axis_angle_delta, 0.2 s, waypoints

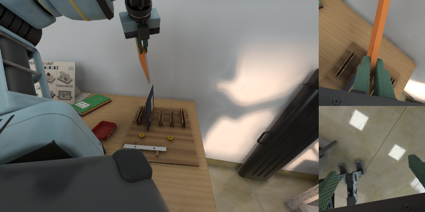R 471 -372 186, 0 0 -100, 0 -100 0, 110. L 410 500 370, 30 57 -77, 94 -30 14, 8. Base. Head 56 33. Camera 200 74 408, 47 70 -54, 83 -56 0

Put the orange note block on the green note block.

right position: 0.0 -0.1 0.0
left position: -2.2 4.7 -3.5; rotation: 0.41 -0.54 0.73 18.0; gripper: 0.0
base: 0.0 0.0 0.1
